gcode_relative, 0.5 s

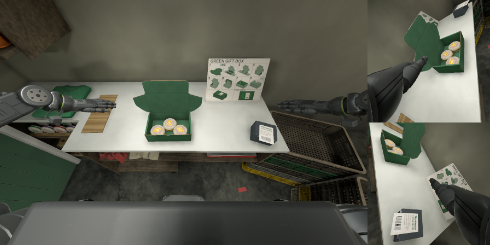R 435 -483 1098, 0 0 -100, 80 60 0, 23, tips 47 87 63, 22 118 85, 4 128 86, -15 122 82, -33 103 72. L 460 382 1080, 0 0 -100, -69 72 0, 24, tips 47 -87 63, 22 -119 83, 3 -129 86, -15 -121 82, -33 -103 71. Base. Head 0 55. Camera 122 -6 1521, 57 0 -82, 0 -100 0

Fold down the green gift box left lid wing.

T1 G91 G1 X1.5 Y2.9 Z0.7 A-0.1 B0.1 C0.0 S23.4
T2 G91 G1 X1.4 Y2.8 Z-1.6 A-0.2 B0.1 C0.0 S24.4
M100 (base) -6.6 -13.0 0.0
